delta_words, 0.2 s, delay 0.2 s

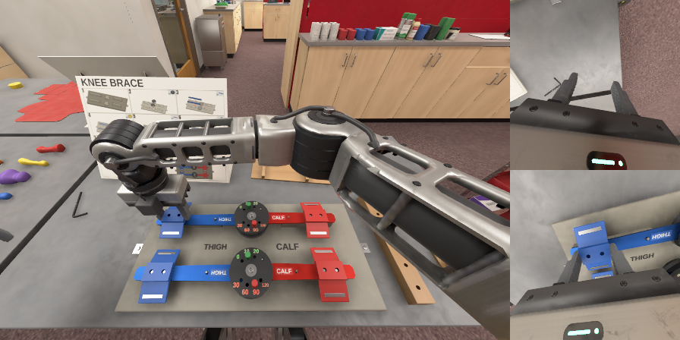R -194 369 200, 0 100 0, 100 0 1, 51. L -440 282 82, 0 100 0, -42 0 -91, 62. Base. Head 0 47. Camera 431, 0 73 68, 100 0 0

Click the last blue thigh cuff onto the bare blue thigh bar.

R right 1 down 4 tipaway 0 close 10 L right 0
